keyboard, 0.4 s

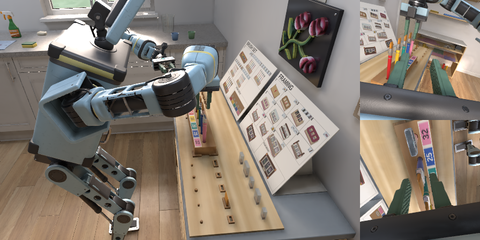R 78 524 890, 0 100 1, -100 0 -8, 32. L -63 493 1183, 33 -4 -94, -94 -1 -33, 36. Base. Camera 1559, -1 55 83, 100 2 0

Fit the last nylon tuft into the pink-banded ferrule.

R> r17 s2
